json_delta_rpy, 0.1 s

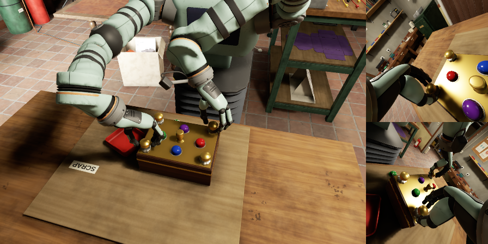R 606 -76 117, 0 0 -100, -38 93 0, 28, tips 13 19 104, 20 59 105, 5 60 105. L 507 73 118, 0 0 -100, -37 -93 0, 28, tips 13 -19 104, 20 -60 105, 5 -60 105. Base. Camera 947 119 558, -68 -20 -70, -26 97 -2

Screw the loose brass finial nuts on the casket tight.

{"right": {"position": {"x": 0.3, "y": 0.0, "z": -0.3}, "grip": 0.33, "thumb": {"thumb_x": 0.0, "thumb_y": 2.0, "thumb_z": 0.0}, "index": {"index_x": 0.0, "index_y": -2.0, "index_z": 0.0}, "middle": {"middle_x": 0.0, "middle_y": -1.9, "middle_z": 0.0}}, "left": {"grip": 0.33, "thumb": {"thumb_x": 0.0, "thumb_y": -2.0, "thumb_z": 0.0}, "index": {"index_x": 0.0, "index_y": 3.0, "index_z": 0.0}, "middle": {"middle_x": 0.0, "middle_y": 1.9, "middle_z": 0.0}}}
